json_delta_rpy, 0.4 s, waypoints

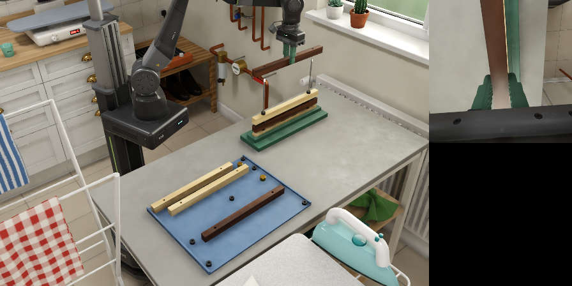R 551 311 332, 3 -4 -100, -95 32 -4, 21. Base. Camera 1261 -1156 1146, -48 64 -60, 82 57 -4

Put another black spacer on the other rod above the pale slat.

{"arm": {"position": {"x": 0.5, "y": 6.4, "z": -12.5}, "rotation": {"roll": 0.2, "pitch": -0.1, "yaw": 0.0}, "grip": 0.00}, "base": {"forward": -0.2, "left": 0.2, "turn_left": 0.0}}
